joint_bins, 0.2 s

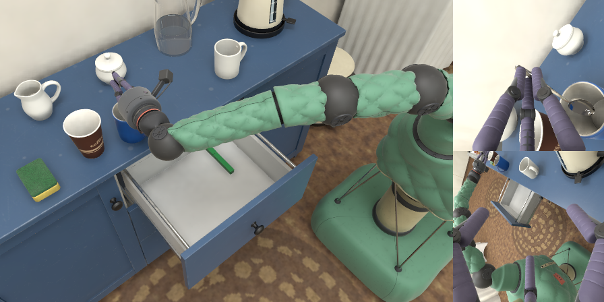R joints -7 -9 16 102 41 56 111, 461 -40 578, 25 81 -53, 85 -45 -28, 102. L joints 60 46 13 32 82 63 41, 602 776 404, 99 -10 -11, -14 -84 -52, 10. Torso joints 87. Camera -70 1036 1075, 43 -40 -81, -65 -76 4

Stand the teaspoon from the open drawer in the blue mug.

128 128 128 128 128 128 128 255 129 137 128 124 131 129 122 0 128
